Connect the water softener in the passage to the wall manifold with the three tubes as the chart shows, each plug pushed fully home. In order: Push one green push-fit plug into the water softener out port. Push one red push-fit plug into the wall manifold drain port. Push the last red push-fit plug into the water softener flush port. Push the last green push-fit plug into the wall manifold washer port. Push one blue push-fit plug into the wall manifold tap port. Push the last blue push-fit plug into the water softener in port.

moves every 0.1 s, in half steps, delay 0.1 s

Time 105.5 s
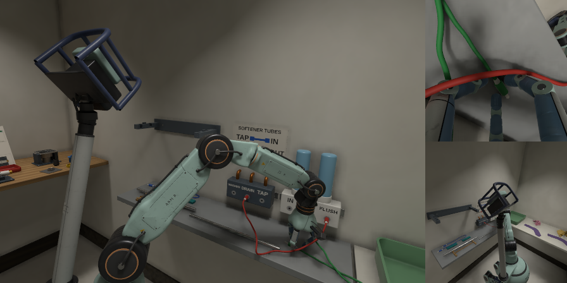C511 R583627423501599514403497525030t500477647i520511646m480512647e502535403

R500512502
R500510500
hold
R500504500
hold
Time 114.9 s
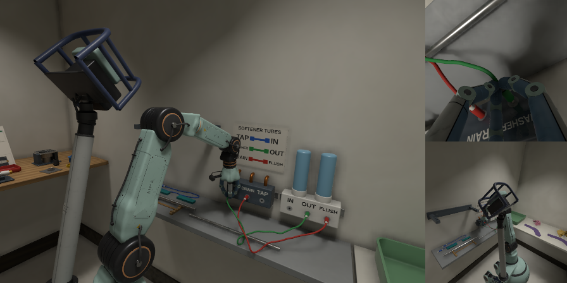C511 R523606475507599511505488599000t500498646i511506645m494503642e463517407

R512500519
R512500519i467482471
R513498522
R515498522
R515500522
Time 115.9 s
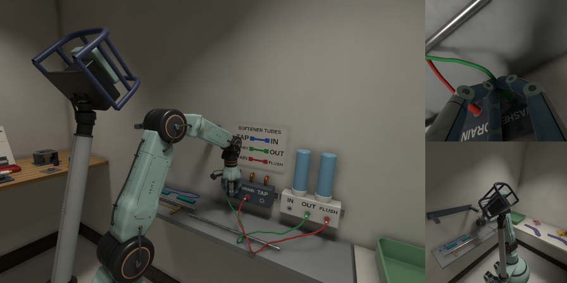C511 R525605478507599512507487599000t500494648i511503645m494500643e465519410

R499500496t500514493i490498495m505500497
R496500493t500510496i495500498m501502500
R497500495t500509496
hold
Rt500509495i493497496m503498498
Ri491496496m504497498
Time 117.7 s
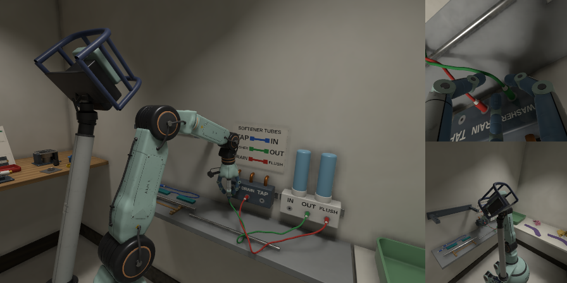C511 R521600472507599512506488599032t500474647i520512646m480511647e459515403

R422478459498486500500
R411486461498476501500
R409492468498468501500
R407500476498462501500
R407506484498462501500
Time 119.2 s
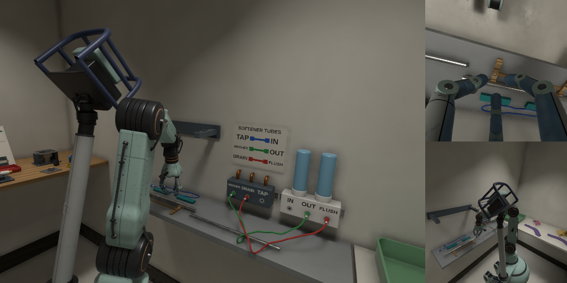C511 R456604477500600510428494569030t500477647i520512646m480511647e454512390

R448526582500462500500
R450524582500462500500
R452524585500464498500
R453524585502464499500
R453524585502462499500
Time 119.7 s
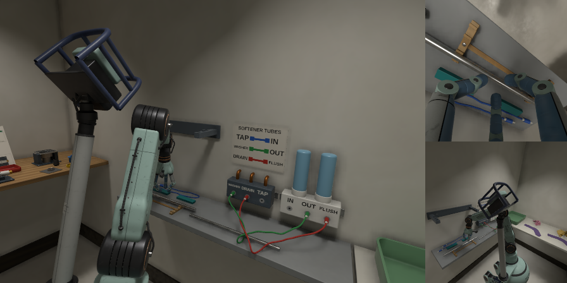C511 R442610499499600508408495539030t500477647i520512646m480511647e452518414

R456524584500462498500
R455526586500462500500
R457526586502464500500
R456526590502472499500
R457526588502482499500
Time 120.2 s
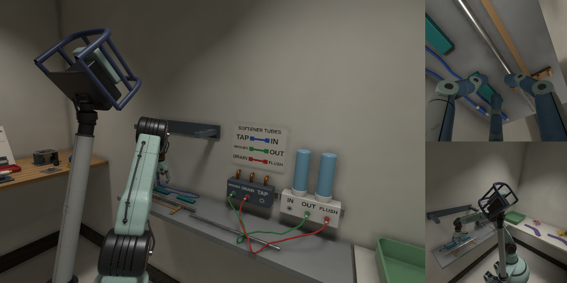C511 R429616522497600507400496505030t500477647i520512646m480511647e446530436

R457526586502490500500
R461524581
R469520566
R476516552
R484510537
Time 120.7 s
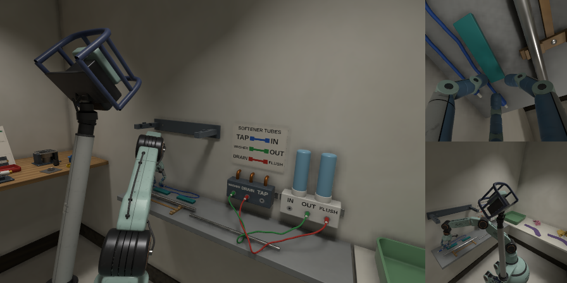C511 R419622544497600507400497496030t500477647i520512646m480511647e438550456

R489508526
R493504513
hold
hold
R502500500
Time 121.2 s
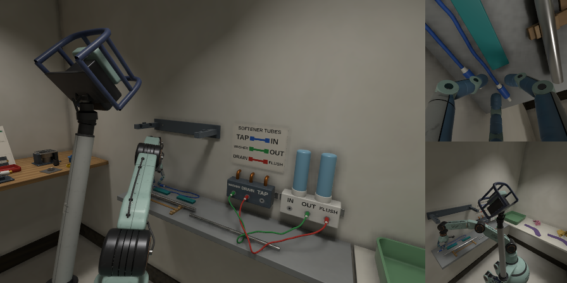C511 R416624550497600507400497496030t500477647i520512646m480511647e435558461

hold
R508502502501498502500
R512506503503498505500
R505510505503498505500
R495514511
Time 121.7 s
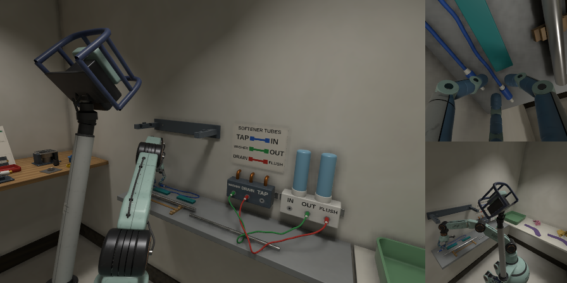C511 R417625551494599509400495495030t500477647i520512646m480511647e436557460

R493516511
R494516509
R495512505
R498510501
R500510500
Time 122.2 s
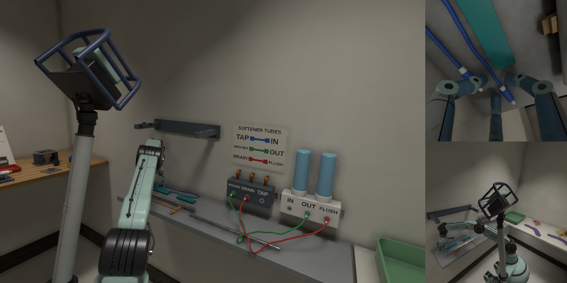C511 R416629553494599509400494495030t500477647i520512646m480511647e436560462

hold
R500504500
Rt500499500
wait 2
R500506500i500500501
Rt500504501i497498501m505497500
hold
R500506502t500504500i496497500m505497499
Rt500506500i495497500m506497500
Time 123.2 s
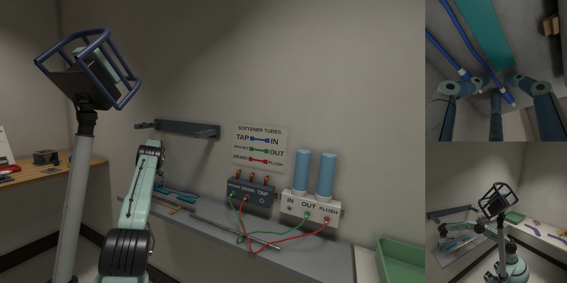C511 R416629553494599509400494495025t500480647i518511647m483510647e436560462

Ri495497500m505497500
Rt500505500m505497500
Rt500505500i496497500m505497499
Rt500505500i496497500m505497500
Rt500505500i496497500m505497500
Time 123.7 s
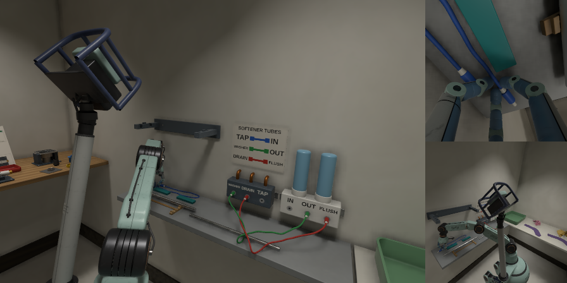C511 R416629553494599509400494495010t500487647i512507647m489506647e436560462

Rt500506500i495497500m506498500
Rt500506499i494497499m507497499
Rt500507499i498499499m508497498
Rt500504498i495497498m506498497
Rt500509495i489493494m512495493
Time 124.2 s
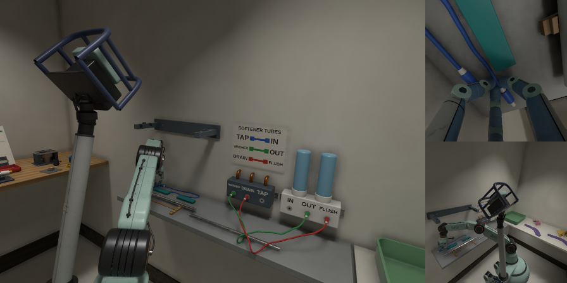C511 R416629553494599509400494495005t500491648i512507648m492503649e436560462

Rt500514493i482489490m517492489
Rt500516491i479487487m520490486
Rm519491487
hold
hold
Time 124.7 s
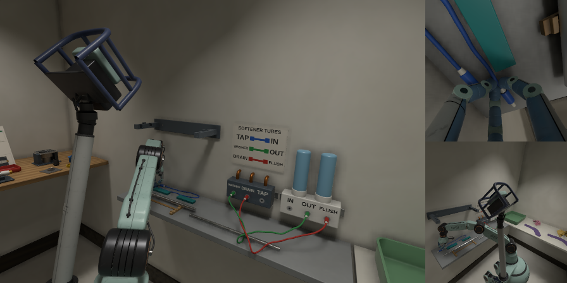C511 R416629553494599509400494495002t500492647i511507647m494501647e436560462

R500498498498504500500
R503488497496508499500t500523486i471483479m528486478
R506476491494510499500t500531477i462478465m537481463
R514468485492512498500t500532476i462477464m538481462
R531460469492514498500
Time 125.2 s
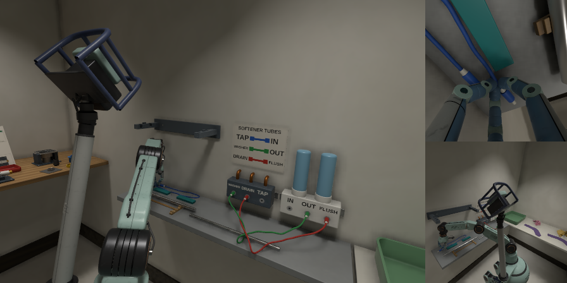C511 R417627552495600507400495500000t500493647i510506647m494501647e436560462

R547454452492514498500
R557452438
R560452435498504500500
R552436443502504499500
R538420456504504499500
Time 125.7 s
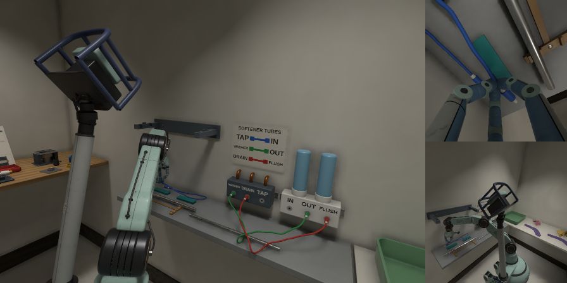C511 R429615538496600503401496509000t500493647i509505647m494501647e443544451

R525408467506504500500
R519402476506504500500
R518402480506504500500
R518400480508504502500
R516400479508504502500
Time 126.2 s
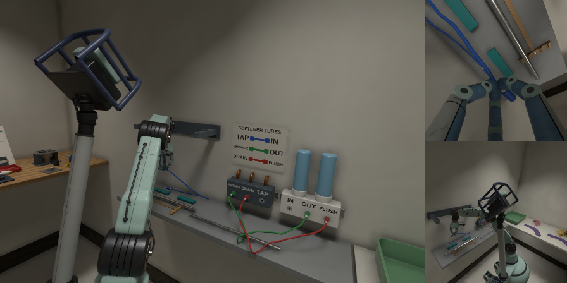C511 R436590530497599509401495513000t500493647i509505647m494501647e447531438

R516398479508506500500
R516402479506506500500
R516402479506504500500m538481462
R516402479508504500500
R516404479508504500500
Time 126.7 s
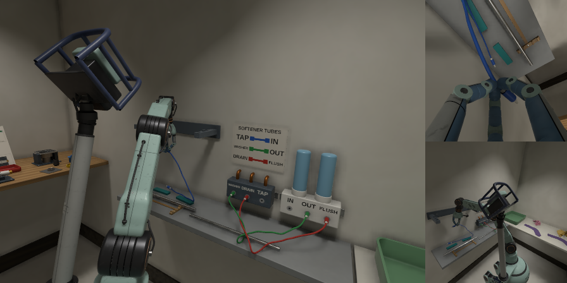C511 R441563524497598517402494517000t500493647i509505647m494501647e449526430

R513418481506504500500
R510436486504504501500
R506466493502502500500
R502492499
R500500500
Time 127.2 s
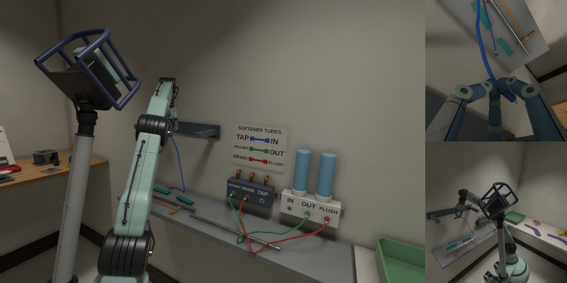C511 R444544520497597523402492520000t500493647i509505647m494501647e448526431

hold
hold
hold
hold
hold
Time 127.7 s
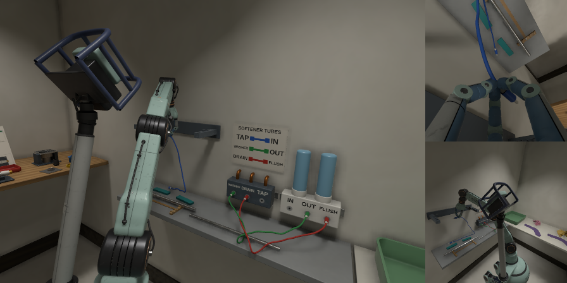C511 R444544520497597523402492520000t500493647i509505647m494501647e448526431

hold
hold
hold
hold
hold
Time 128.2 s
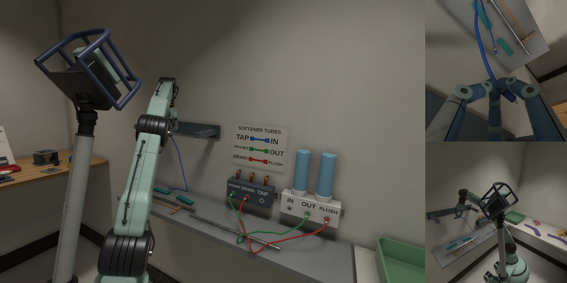C511 R444544520497597523402492520000t500493647i509505647m494501647e448526431

hold
hold
hold
R500498500
R500490500e498492500
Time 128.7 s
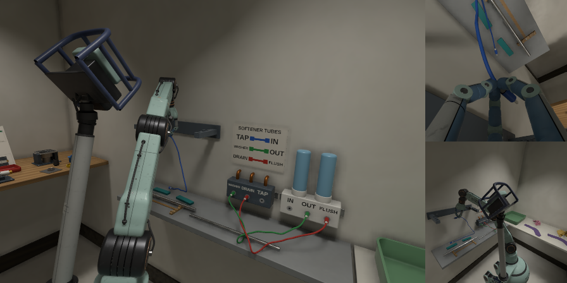C511 R444544520497597523402492520000t500493647i509505647m494501647e448526431

R500480498e497480497
R499470498e497468495
R498462500e495462497
R500454500e494458500
R502450500e494462507
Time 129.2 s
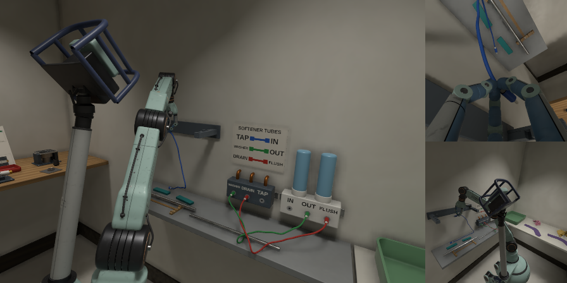C511 R444537519497597523402492520000t500493647i509505647m494501647e447520431

R502446500e493466513
R500452502e494462507
R500456502e495460503
R500458500e498460501
R502456500e498462501
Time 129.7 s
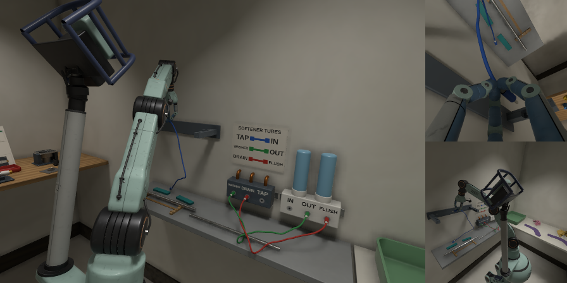C511 R444523520497597523402492520000t500493647i509505647m494501647e446510433

R501458502e499462504
R500456502e500460502
R500456500e500458500
R500456500e500460502
R500454500e500458502
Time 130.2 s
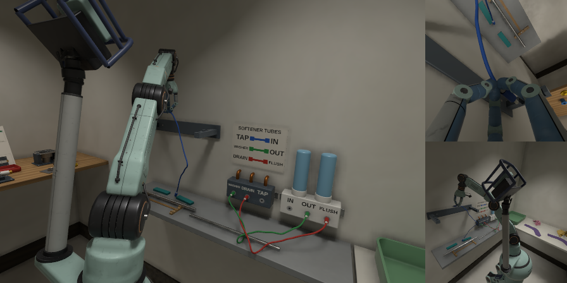C511 R444511520497597523402492520000t500493647i509505647m494501647e446499433

R500456502e500454498
R501454502e500452498
R502452500e501448496
R500454500e502444492
R500454500e503440488
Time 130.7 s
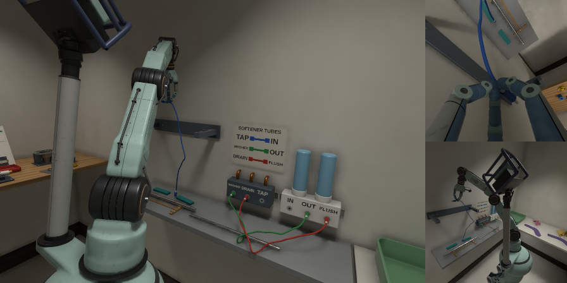C511 R444499520497597523402492520000t500493647i509505647m494501647e446486433

R500452500502500499500e503438486
R500456500e503438486
R500464500500500500500e503440486
R500472500e504436483
R502480500e504444483
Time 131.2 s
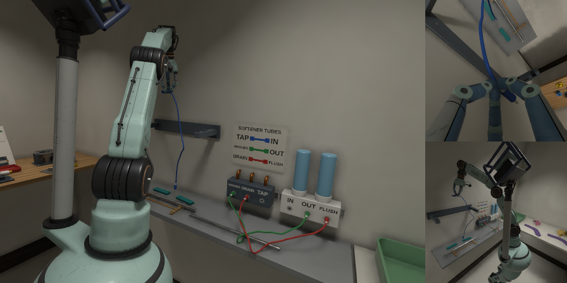C511 R444487520497597524402493520000t500493647i509505647m494501647e446470430

R502492500e502468490
R500502500498500501500e500494500
Re499504504
hold
R500496500
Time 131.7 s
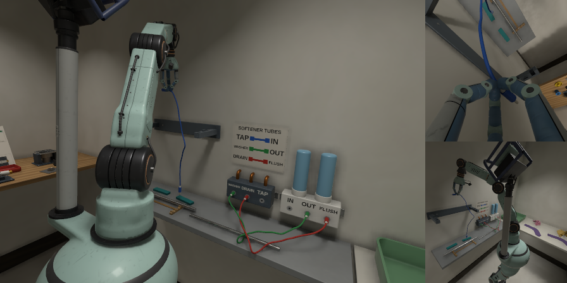C511 R444485520496597523402492520000t500493647i509505647m494501647e447462428

hold
hold
hold
hold
hold
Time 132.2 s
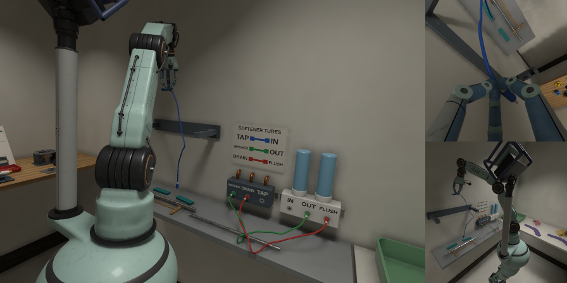C511 R444485520497597523402492520000t500493647i509505647m494501647e447462428

hold
hold
hold
hold
hold
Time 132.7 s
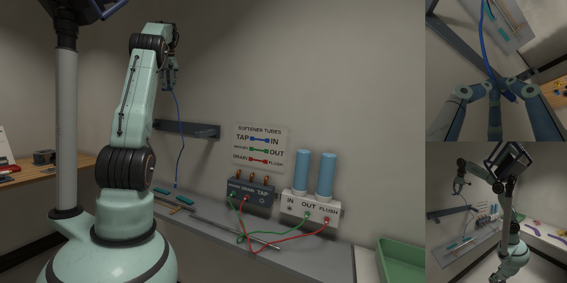C511 R444485520497597523402492520000t500493647i509505647m494501647e447462428

hold
hold
hold
hold
hold
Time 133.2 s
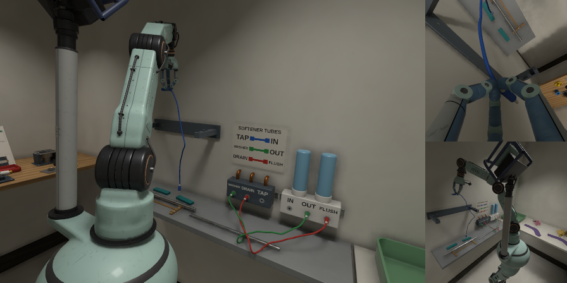C511 R444485520497597523402492520000t500493647i509505647m494501647e447462428

hold
hold
hold
hold
hold
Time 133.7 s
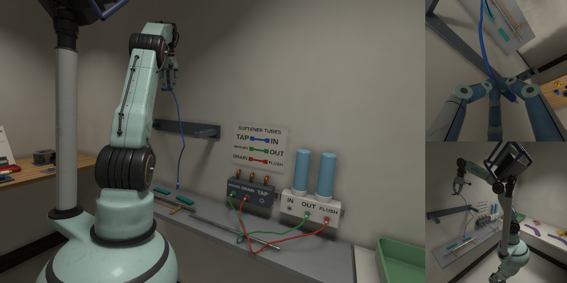C511 R444485520497597523402492520000t500493647i509505647m494501647e447462428

hold
hold
hold
hold
hold
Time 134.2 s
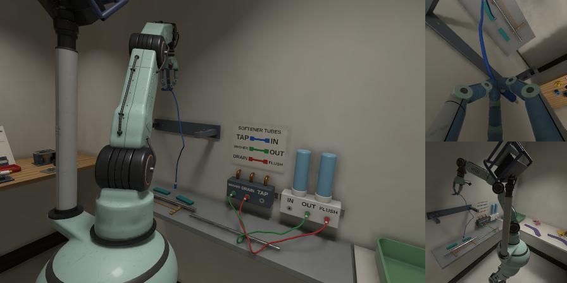C511 R444485520497597523402492520000t500493647i509505647m494501647e447462428

hold
hold
hold
hold
hold
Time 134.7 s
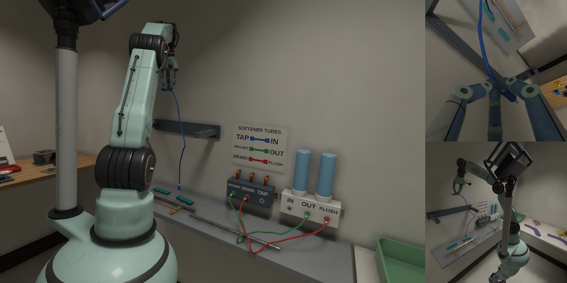C511 R444485520497597523402492520000t500493647i509505647m494501647e447462428

hold
hold
hold
hold
hold
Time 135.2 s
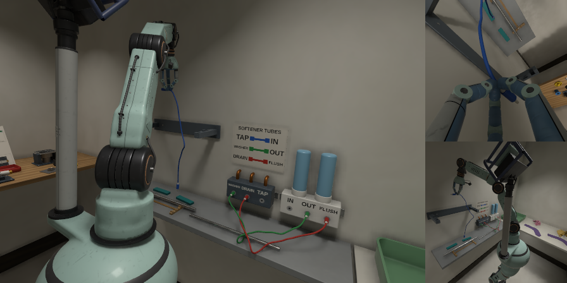C511 R444485520497597523402492520000t500493647i509505647m494501647e447462428

hold
hold
hold
hold
hold
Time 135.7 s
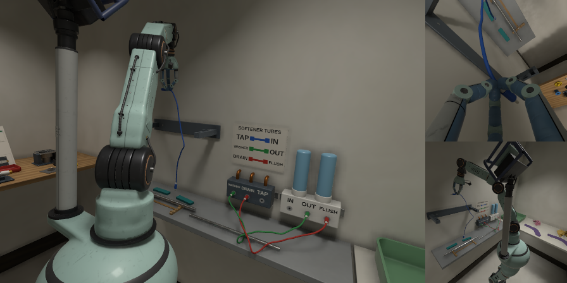C511 R444485520497597523402492520000t500493647i509505647m494501647e447462428

hold
hold
hold
hold
hold
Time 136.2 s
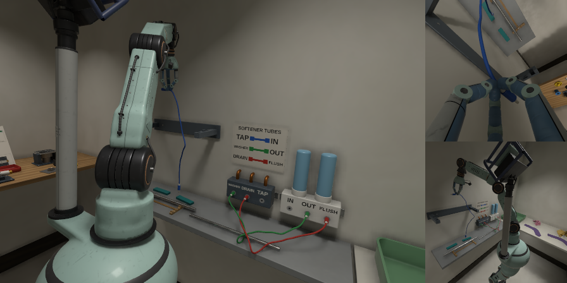C511 R444485520497597523402492520000t500493647i509505647m494501647e447462428

hold
hold
hold
hold
hold
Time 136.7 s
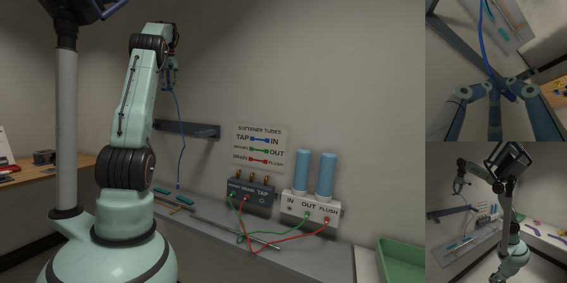C511 R444485520497597523402492520000t500493647i509505647m494501647e447462428

hold
hold
hold
hold
hold
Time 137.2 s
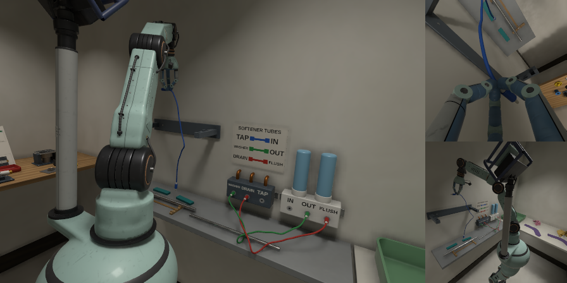C511 R444485520497597523402492520000t500493647i509505647m494501647e447462428

hold
hold
hold
hold
hold
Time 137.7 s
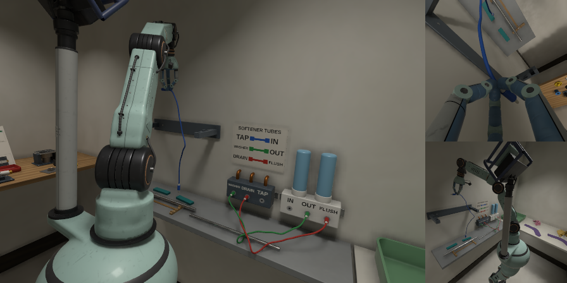C511 R444485520497597523402492520000t500493647i509505647m494501647e447462428

hold
hold
hold
hold
hold
